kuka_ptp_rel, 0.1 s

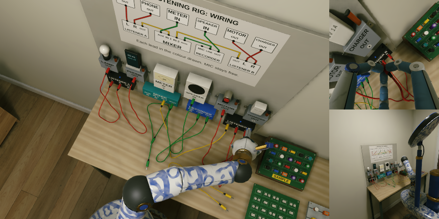R joints -7 29 -58 95 73 47 86, 609 -293 238, 72 -11 -69, -69 -24 -68, 8, tips 0 -10 132, 12 6 133, -11 6 133. Torso joints 461. Base. Camera 199 -92 1282, 35 13 -93, 38 -92 1

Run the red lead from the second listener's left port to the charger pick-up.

PTP_REL {A1 0.25, A2 1.67, A3 0.12, A4 -2.07, A5 0.48, A6 0.12, A7 1.82}
GRIP(0.0)
